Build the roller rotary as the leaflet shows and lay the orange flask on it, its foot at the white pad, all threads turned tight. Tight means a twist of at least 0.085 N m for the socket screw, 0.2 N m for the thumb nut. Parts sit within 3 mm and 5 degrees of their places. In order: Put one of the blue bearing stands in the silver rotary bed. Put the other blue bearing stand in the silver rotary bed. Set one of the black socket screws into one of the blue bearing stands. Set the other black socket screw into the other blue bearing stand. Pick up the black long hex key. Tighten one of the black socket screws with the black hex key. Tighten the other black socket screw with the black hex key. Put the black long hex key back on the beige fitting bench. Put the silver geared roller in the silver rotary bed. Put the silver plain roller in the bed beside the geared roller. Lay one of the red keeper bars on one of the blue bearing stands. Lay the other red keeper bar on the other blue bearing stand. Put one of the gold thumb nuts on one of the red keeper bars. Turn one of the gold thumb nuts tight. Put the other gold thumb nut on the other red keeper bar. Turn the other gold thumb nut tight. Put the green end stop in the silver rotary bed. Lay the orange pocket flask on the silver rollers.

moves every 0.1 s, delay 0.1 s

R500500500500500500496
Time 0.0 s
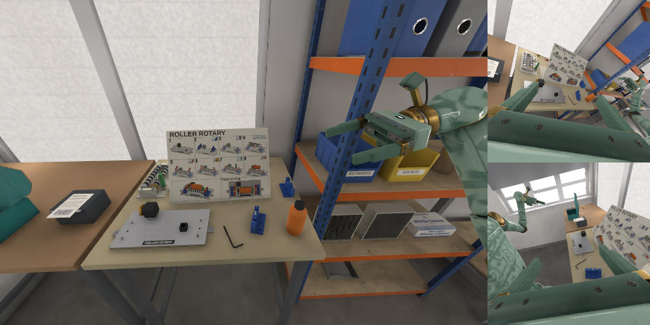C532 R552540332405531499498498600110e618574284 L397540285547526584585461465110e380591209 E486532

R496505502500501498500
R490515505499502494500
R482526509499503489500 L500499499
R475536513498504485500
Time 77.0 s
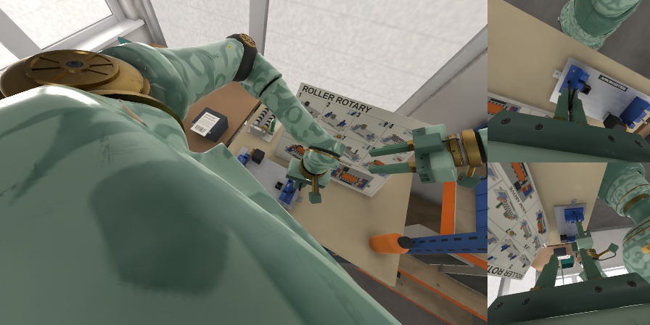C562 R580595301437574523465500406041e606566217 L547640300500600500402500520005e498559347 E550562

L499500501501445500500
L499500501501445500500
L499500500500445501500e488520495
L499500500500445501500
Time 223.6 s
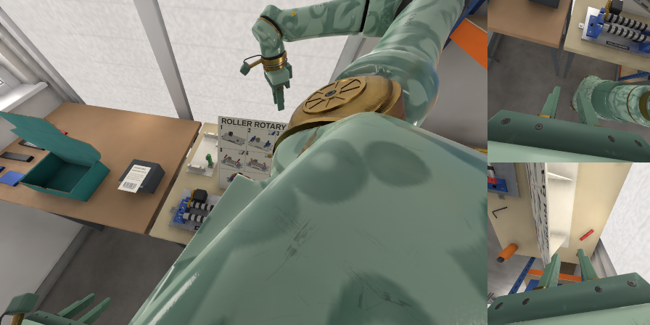C555 R534594374525597492488511599034e581522343 L417631242509588547598501479032e407568145 E440555

R532546524508519503500
R526553517506517505500
R523556513505517506500
R522557511504516507500
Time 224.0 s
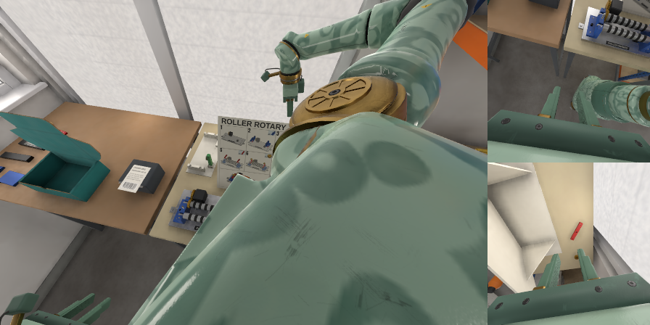C555 R548616386517598495521501598034e582527343 L417631242509588547598501479032e407568145 E440555

R521558510504515507500
R521557509504515507500
R519554509504515507500
R517549509504513506500
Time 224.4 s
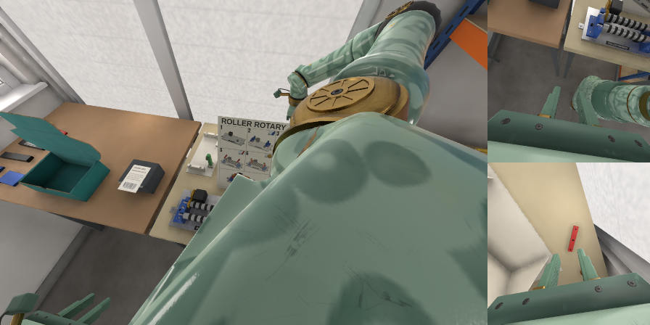C555 R556639390507600496541501591034e578533347 L417631242509588547598501479032e407568145 E440555

R513537507503508504500
R508526505503504502500
R504516503502502500500
R502509501
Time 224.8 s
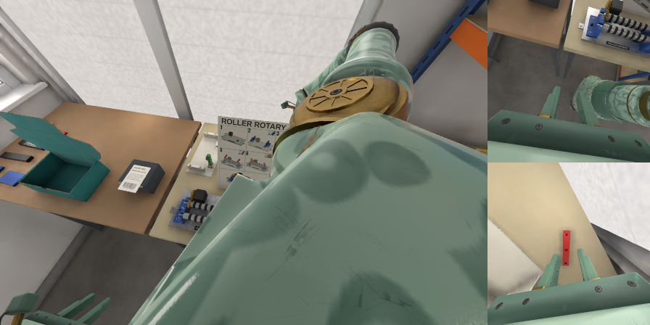C555 R561657392500600499554500584034e568542353 L417631242509588547598501479032e407568145 E440555

R501504500
hold
hold
hold
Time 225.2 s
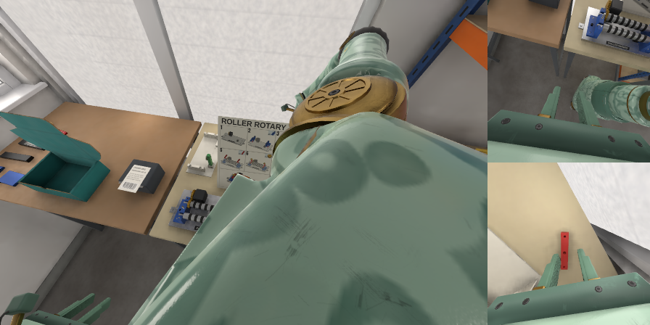C555 R562658393501600500554500584034e567543353 L417631242509588547598501479032e407568145 E440555

hold
R500500497500507501500
R500501494500514501500
R500501493500515500500
R499501494500513500500
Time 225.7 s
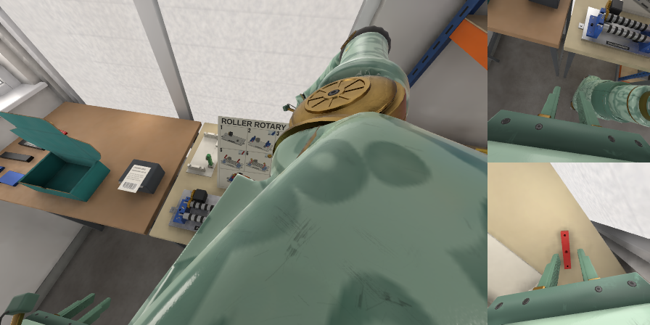C555 R562659391500600500565500576034e568543353 L417631242509588547598501479032e407568145 E440555

R499501496501510500500
R500500498501506500500
hold
hold
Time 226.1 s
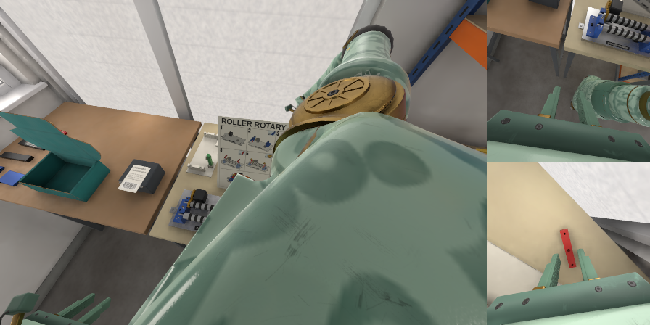C555 R561659390500600500574500567034e568542352 L417631242509588547598501479032e407568145 E440555

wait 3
R500508500
R500517500
R499520500
R499517500
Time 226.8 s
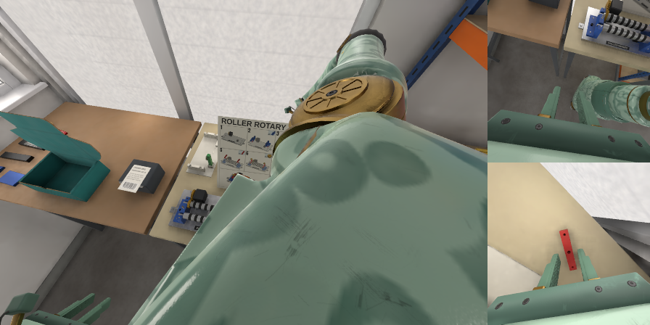C555 R561664390500600500574500567034e564547354 L417631242509588547598501479032e407568145 E440555

R500509500
hold
R501500500500500500500
hold
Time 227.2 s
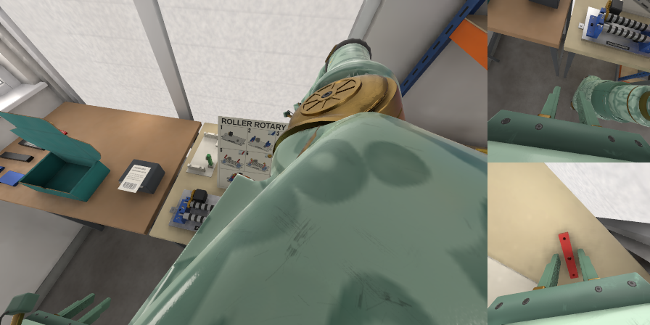C555 R561667390500600500574500567034e562549355 L417631242509588547598501479032e407568145 E440555

hold
R500500500500500500466
hold
hold
hold
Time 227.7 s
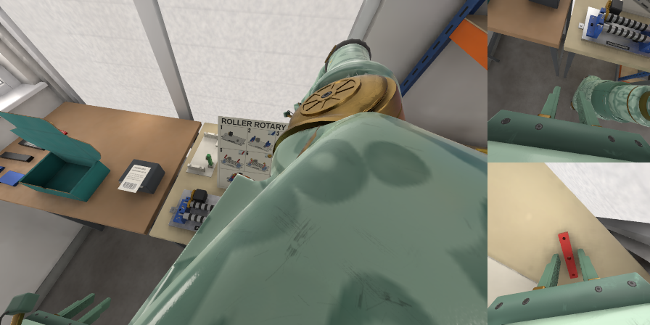C555 R561668390500600500574500567034e562549355 L417631242509588547598501479032e407568145 E440555

hold
R501500500500500500500
R500500500
hold
hold
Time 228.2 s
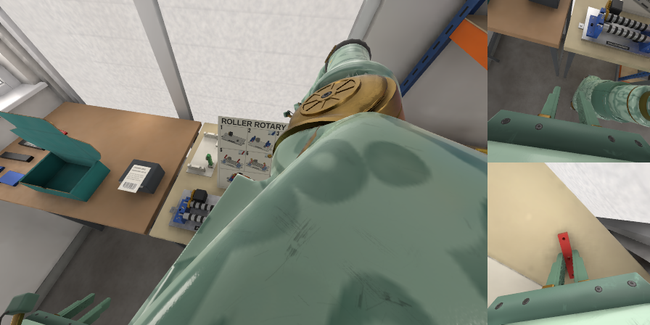C555 R561668390500600500574500567015e562549355 L417631242509588547598501479032e407568145 E440555

R499487500
R496475499
R481471498499498500500
R463474499499495500500
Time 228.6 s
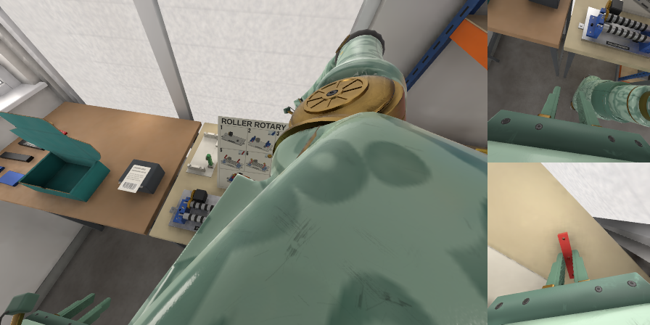C555 R560661389500600500573500568015e566544353 L417631242509588547598501479032e407568145 E440555

R449481502500494500500
R441488502500494500500
R438492501500493500500
R438492501500493500500
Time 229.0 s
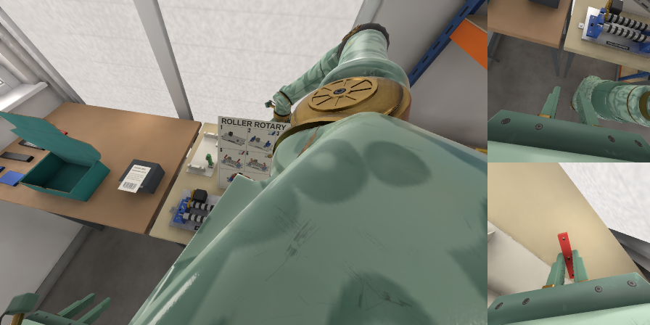C555 R533653390500600500565500576015e564543354 L417631242509588547598501479032e407568145 E440555

R439492501500493500500
R439492501500492500500
R438492501500492501500
R438492501501493501500
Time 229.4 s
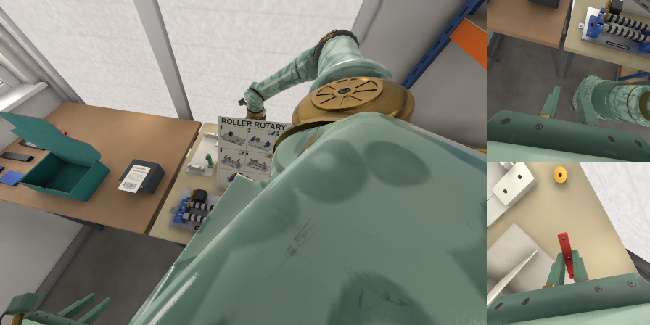C555 R506649390500600499556501583015e551547359 L417631242509588547598501479032e407568145 E440555

R439492501501493500500
R439491501500493500500e453507506
R438491501500493500500e449506503
R438491500501493500500e449506499
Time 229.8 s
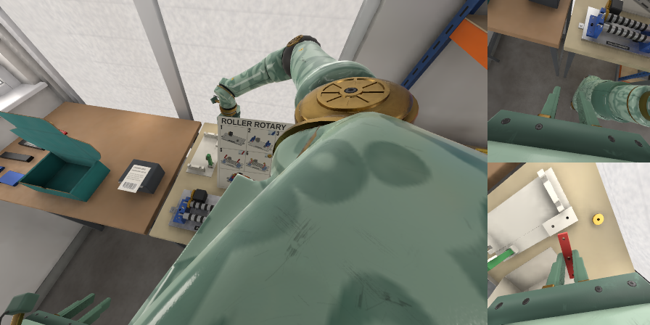C555 R479646391500600499547501588015e531550361 L417631242509588547598501479032e407568145 E440555

R439492498501491500500e449505494
R441491494500488501500
R445492481500481501500
R451494468501474500500
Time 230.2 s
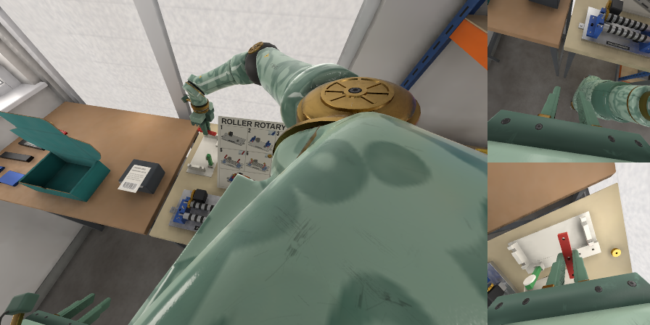C555 R456643389499600499533501594015e514552359 L417631242509588547598501479032e407568145 E440555

R464496457501468500500
R477497448500465500500
R486498444499464500500
R492500443499463500500
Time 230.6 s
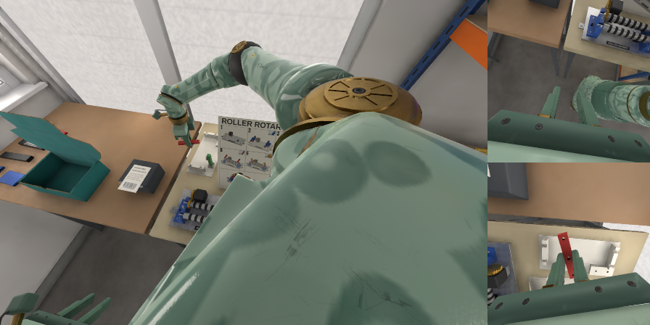C555 R442641369499600500484500599015e505551356 L417631242509588547598501479032e407568145 E440555

R493500442499463500500
R495500440500463500500
R498498439500465500500
R503497439499467499500
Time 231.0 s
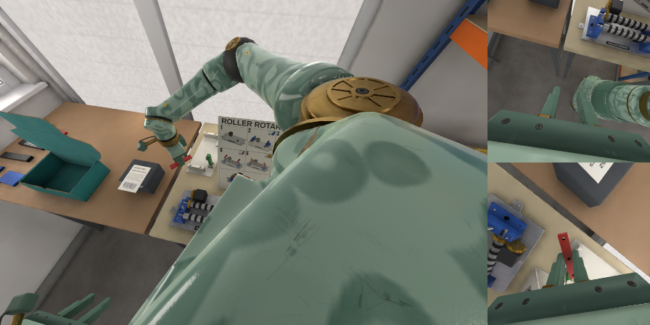C555 R440641343499600500433499574015e502549356 L417631242509588547598501479032e407568145 E440555

R508495439499470499500
R512494440500473500500
R515496444500476500500
R514500451500479500500
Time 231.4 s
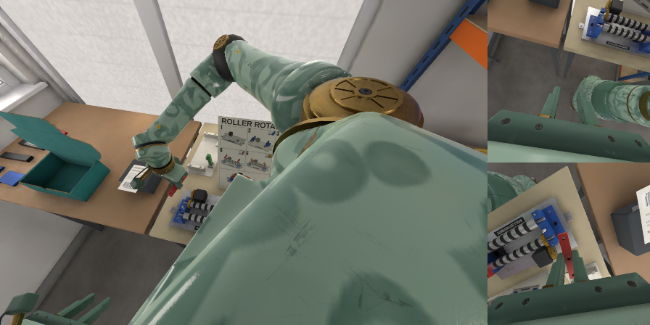C555 R444639316499600500408499538015e496547353 L417631242509588547598501479032e407568145 E440555

R509508467499486499500
R504515484499493499500
R501514495
R501508500
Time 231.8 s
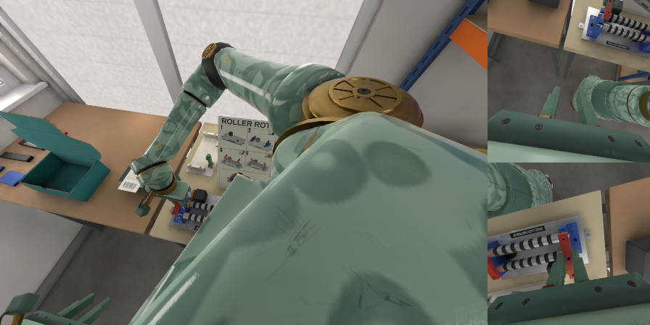C555 R447643304500600499402500521015e490549350 L417631242509588547598501479032e407568145 E440555

R501503500
hold
hold
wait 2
R501500500
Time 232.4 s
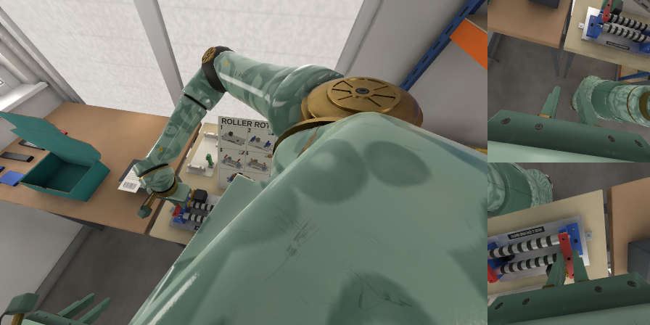C555 R447645304500600499402500521015e490550349 L417631242509588547598501479032e407568145 E440555

R501503499
R502505498
R502504498500500499500
R502504499
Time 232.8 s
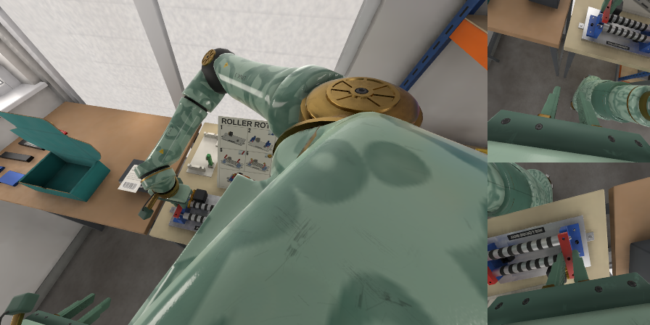C555 R448646304500600499402500521015e489551349 L417631242509588547598501479032e407568145 E440555

R501505500
R500505500
R500505499
R501505499
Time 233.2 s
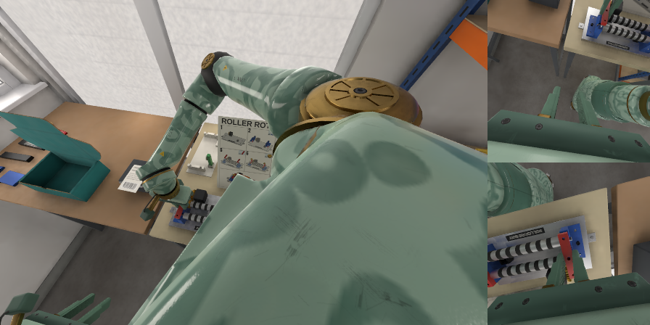C555 R448649304501600499402501521015e489553348 L417631242509588547598501479032e407568145 E440555

R501505500
R500505500
R500505500
R500505500
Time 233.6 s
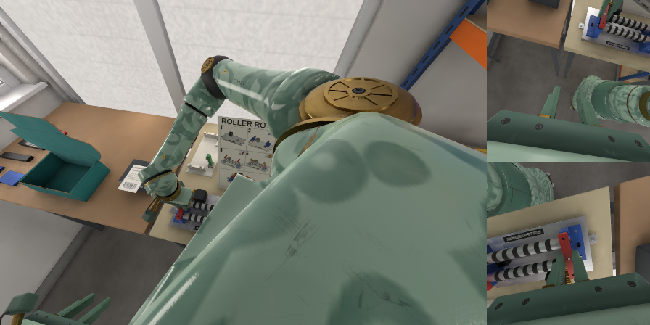C555 R448651303501600499402501521015e489554348 L417631242509588547598501479032e407568145 E440555

R500505500
R500505500
R501504500
R500499500
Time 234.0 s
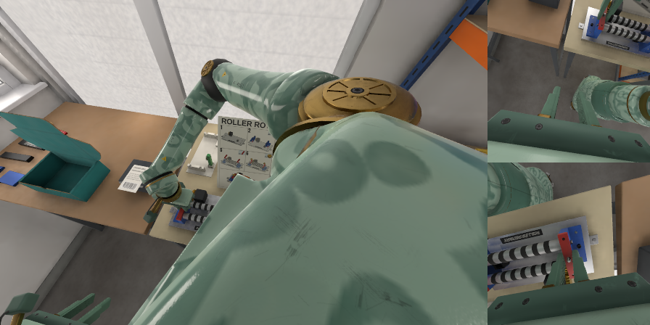C555 R447653304500600499402500521015e488556347 L417631242509588547598501479032e407568145 E440555

hold
R500500500
hold
hold
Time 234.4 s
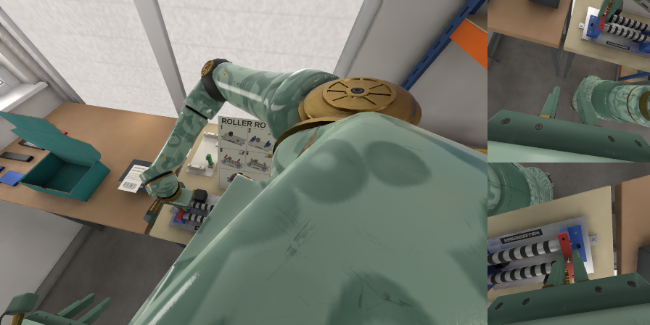C555 R448653303501600498402501521015e489556347 L417631242509588547598501479032e407568145 E440555

hold
R501500500500500500510
R501500500500500500509
hold
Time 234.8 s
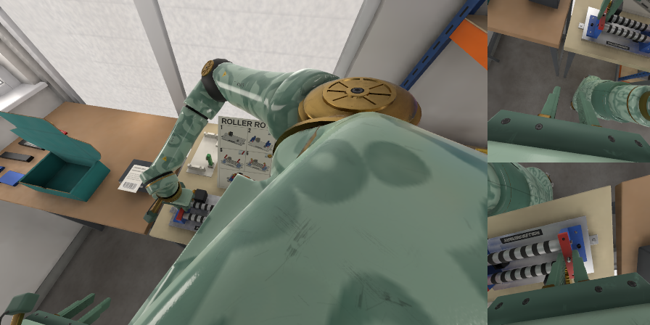C555 R448653304500600498402501521025e489556347 L417631242509588547598501479032e407568145 E440555

R500499500
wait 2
R499487503500501500518
R498476510500502500500
R493478528500507500500
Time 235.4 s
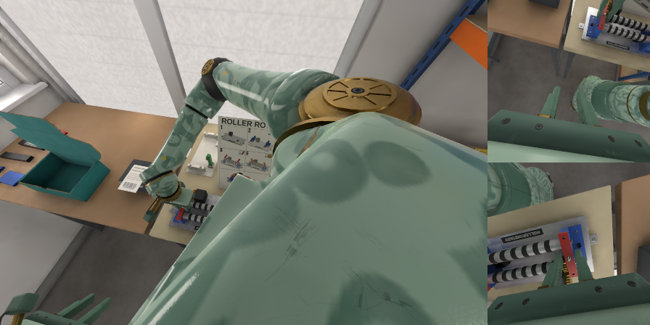C555 R448651304501600499402501522032e489554348 L417631242509588547598501479032e407568145 E440555

R488486546500512500500
R487490556500515500500
R488493560500517500500
R492495561500519500500
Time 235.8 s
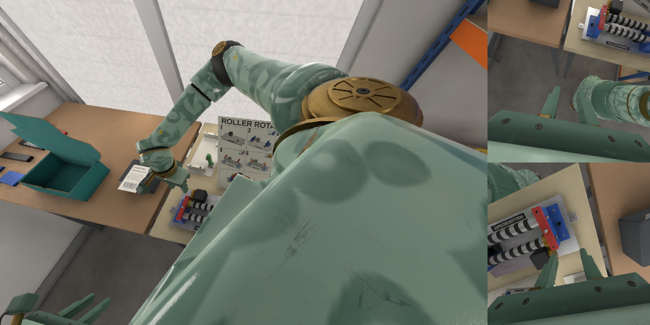C555 R443643322500600498407501537042e496549353 L417631242509588547598501479032e407568145 E440555

R497496561500520500500
R502497562501521500500
R505498562501523500500
R508500561501524500500
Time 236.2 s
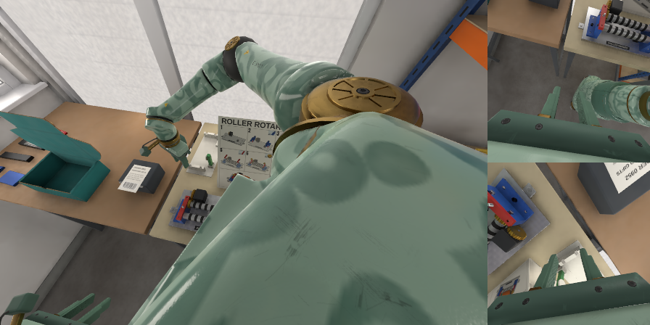C555 R441642349500600498422501563042e502548356 L417631242509588547598501479032e407568145 E440555

R511500560501524500500
R518500558501524500500
R527501554501522501500
R540502543501519501500
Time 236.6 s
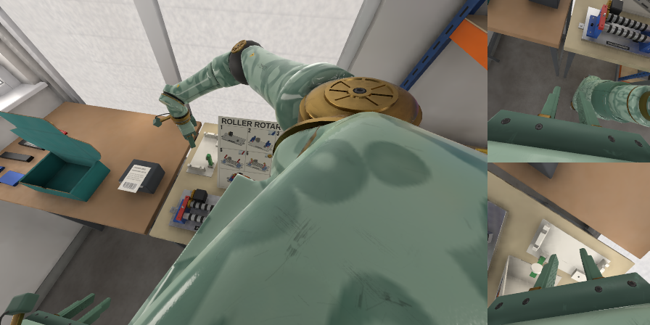C555 R446642375500600498450502587042e505551357 L417631242509588547598501479032e407568145 E440555

R551504529501515500500
R558505514501510500500
R561505503500506500500
R562505497500504500500
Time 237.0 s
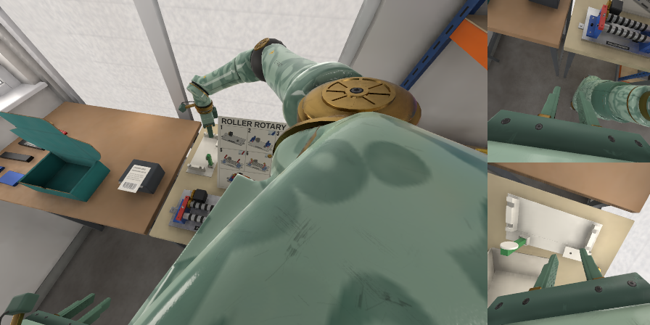C555 R470644389500600500473500596042e527549361 L417631242509588547598501479032e407568145 E440555

R563506496500503500500
R563506496500503500500
R562505496499503499500
R562505495499503499500
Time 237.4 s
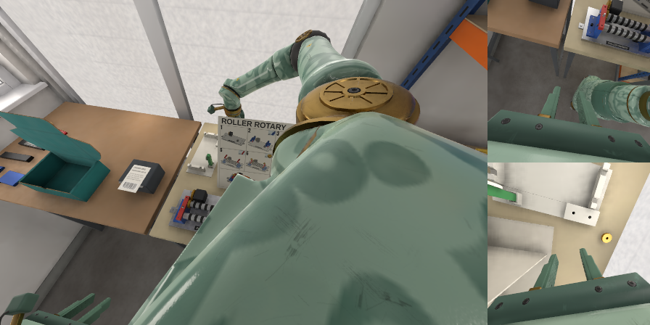C555 R494646388499600500477500597042e544547360 L417631242509588547598501479032e407568145 E440555

R562505495500503500500
R562505496500503500500
R563505496499504500500
R562505496499504500500
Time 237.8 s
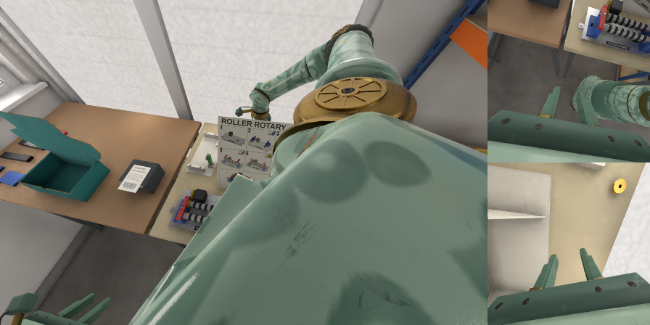C555 R521648386500600500482500598042e562542355 L417631242509588547598501479032e407568145 E440555

R562505496500503500500
R562505496500503499500e523492486 Le500500500
R562505496500503499500
R561505496499503500500
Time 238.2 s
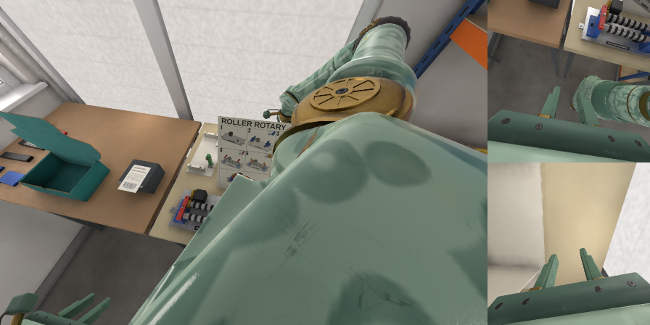C555 R548651385500600500488500599042e574538349 L417631242509588547598501479032e407568145 E440555

R562505496499503500500e507495494
R561504496500503500500e501497498
R561504496500504500500e498500501
R554504497500503500500e495506504
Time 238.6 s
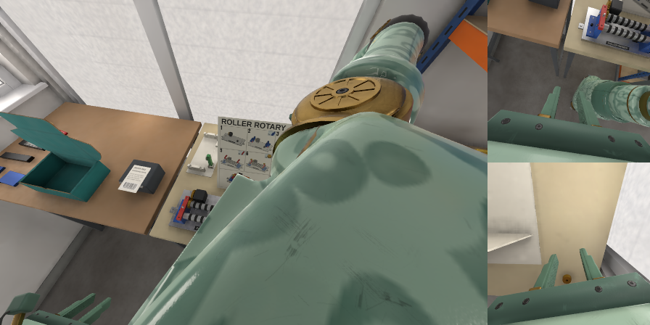C555 R575654383500600499492501600042e578536347 L417632242509588547598501479032e407568145 E440555

R547504498500502500500e493510505 Le500501500
R536505499500502500500e487514509
R522508501e480518512
R512510501501500500500
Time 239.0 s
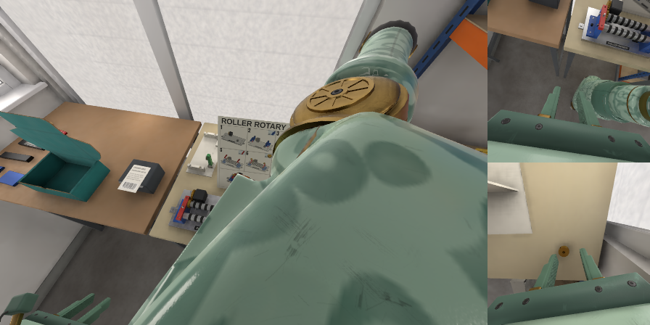C555 R598656382500600499497501600042e572542350 L417631242509588547598501479032e407568145 E440555

R504509501
R501506500
hold
hold
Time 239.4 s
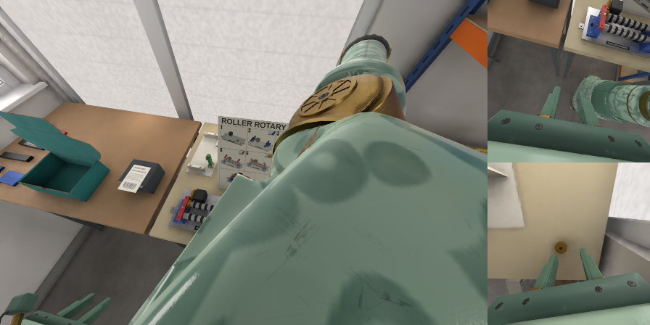C555 R600659382500600500497500600042e569546352 L417631242509588547598501479032e407568145 E440555

hold
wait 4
R500499499
hold
hold
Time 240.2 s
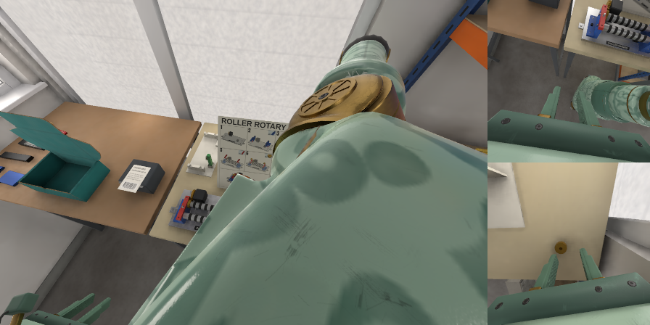C555 R600659382500600500497500600042e569546352 L417631242509588547598501479032e407568145 E440555

hold
R500501499
R499503497
R499504496
R499504497
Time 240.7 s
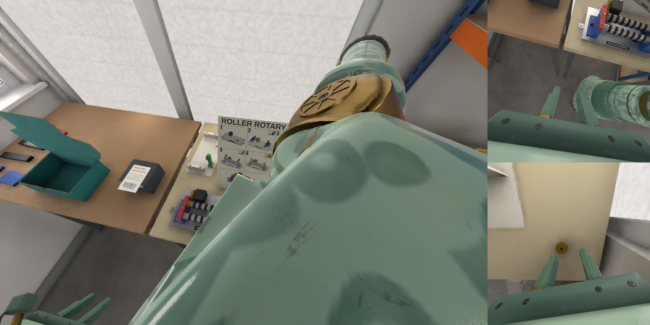C555 R600660381500600500497500600042e568546352 L417631242509588547598501479032e407568145 E440555

R498504497
R498505497
R498505497
R498504497
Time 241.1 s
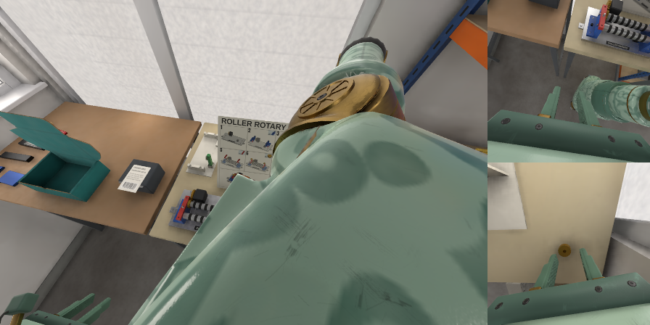C555 R599662380500600500497500600042e568548352 L417631242509588547598501479032e407568145 E440555

R499504497
R499504497
R498504497
R499504497
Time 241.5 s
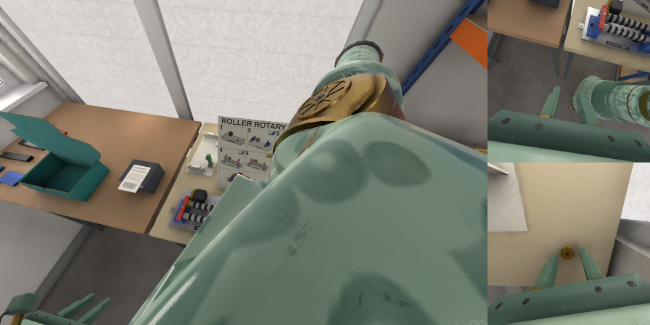C555 R598664379500600500497500600042e567549352 L417631242509588547598501479032e407568145 E440555

R499505498e501503498
R499505500
R501505500
R499506500
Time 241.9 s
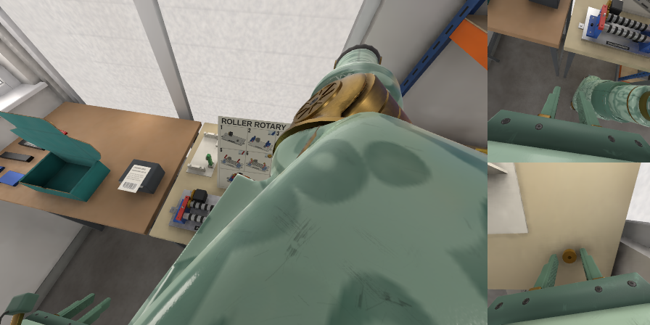C555 R598666378500600500497500600042e567552352 L417631242509588547598501479032e407568145 E440555

R499505500
R500505500
R500500500
hold
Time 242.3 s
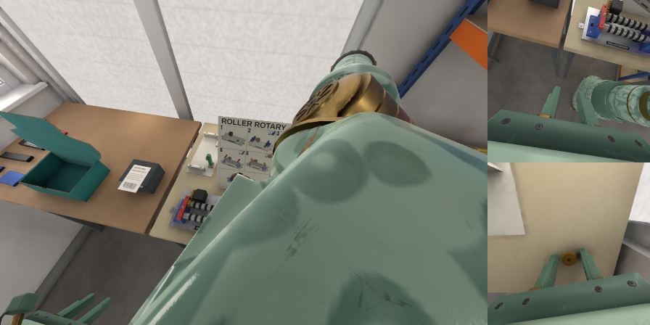C555 R598668378500600499498501600042e566553352 L417631242509587548598501479032e407568145 E440555

R501500500
hold
hold
hold
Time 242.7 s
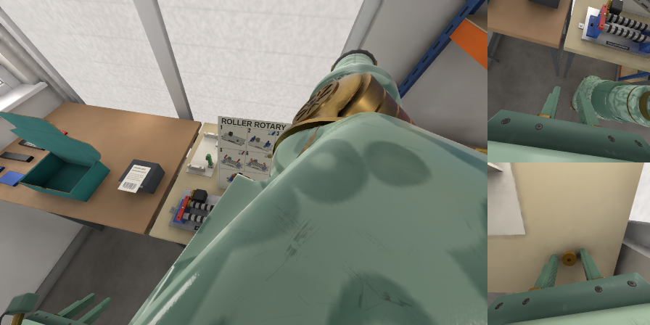C555 R598668378500600499498501600042e566553352 L417631242509588547598501479032e407568145 E440555

R500498500
R500497500
hold
hold
